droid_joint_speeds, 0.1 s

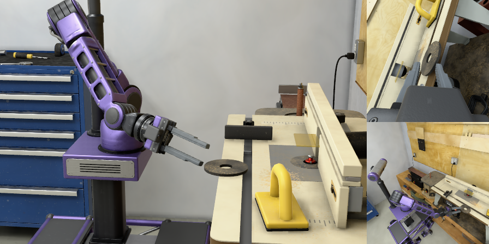R joints 121 36 54 117 117 33 -95, 319 -541 1044, 84 -50 -19, -34 -23 -91, 30. Torso joints 49. Camera 423 -1796 1470, -11 96 -27, 99 11 0

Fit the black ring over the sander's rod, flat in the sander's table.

[0.06, 0.42, 0.05, 0.17, 0.36, 0.49, 0.20, 0.68, -0.002]
